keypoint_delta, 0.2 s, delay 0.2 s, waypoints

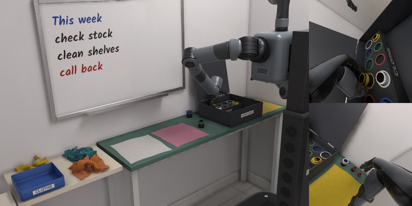R 718 544 2130, 0 100 0, -58 0 81, 96, tips 17 -13 122, 29 106 123, 6 107 125, -18 107 121. L 363 654 1997, -28 93 26, -41 12 -90, 24, tips 16 -18 123, 26 -75 125, 6 -44 74, -13 -41 66. Base. Camera 740, -1 30 95, 100 5 0

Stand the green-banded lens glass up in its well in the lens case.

R500499500 L500486499499501496503500504t500500500i500501500m500500501r500500500 B500500500
